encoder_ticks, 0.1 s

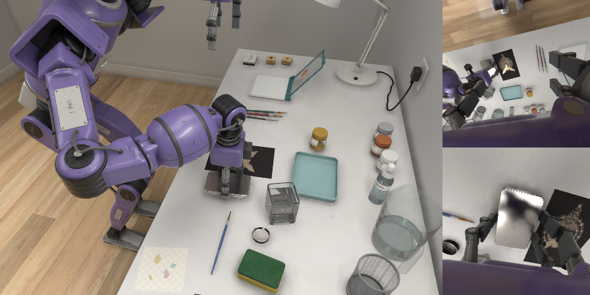R joints 74 74 -38 110 77 -94 44, 561 -247 18, 0 0 -100, -10 99 0, 86. L joints 152 53 -79 102 -59 97 -96, 486 -43 350, 0 0 -100, 0 100 0, 128. Torso joints 290. Camera 713 -870 746, -19 71 -68, 97 26 -1
2888,2887,1614,3303,2929,982,2553,86,3778,2652,1155,3203,1380,3152,954,128,290

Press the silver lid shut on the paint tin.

2889,2886,1614,3303,2929,982,2553,91,3778,2652,1155,3203,1379,3152,954,128,290
